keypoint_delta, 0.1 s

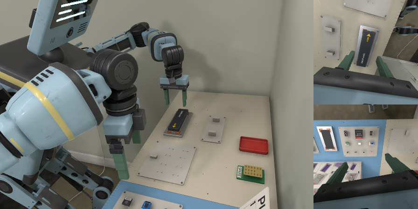R -95 344 417, 0 100 0, 15 0 99, 110. L 36 464 883, 0 100 0, -93 0 36, 64. Camera 590, -5 47 88, 99 10 0

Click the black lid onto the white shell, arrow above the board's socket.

R500500500 L500489500500500500500500500
